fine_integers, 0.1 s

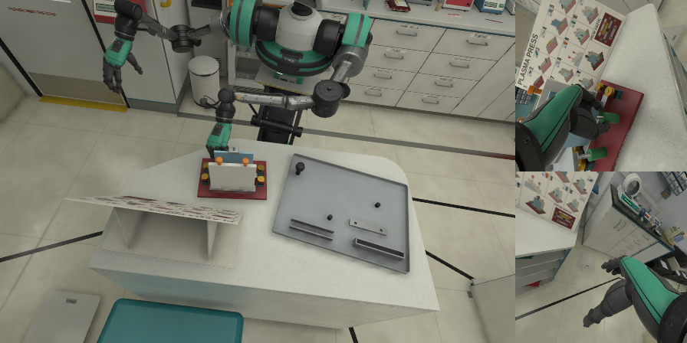R 399 -521 222, -1 0 -100, 98 -20 -1, 96, tips 15 -12 123, 21 106 124, 4 106 125, -13 107 122, -28 104 102. L 507 -143 67, 11 29 -95, -97 25 -4, 8, tips 15 -31 124, 15 -61 126, 7 -45 63, -10 -43 56, -22 -42 50. Base. Camera 1054 84 868, -55 -9 -83, -27 96 8
39901,-52119,22164,-24276,-19872,153,9600,1498,-1206,12306,2109,10566,12423,397,10634,12532,-1252,10669,12162,-2813,10436,10222,50689,-14322,6677,-17589,22610,2317,765,1515,-3052,12435,1534,-6150,12558,693,-4483,6273,-1013,-4302,5554,-2201,-4182,5047,0,0,0

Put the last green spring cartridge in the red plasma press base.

39905,-52099,22157,-24276,-19874,158,9600,1492,-1200,12307,2112,10562,12425,393,10631,12533,-1256,10666,12164,-2816,10434,10224,50707,-14340,6039,-17588,22614,2300,0,1592,-3961,12206,1711,-5226,12248,690,-4487,6269,-1062,-4253,5576,-2160,-4183,5040,-10,6,1
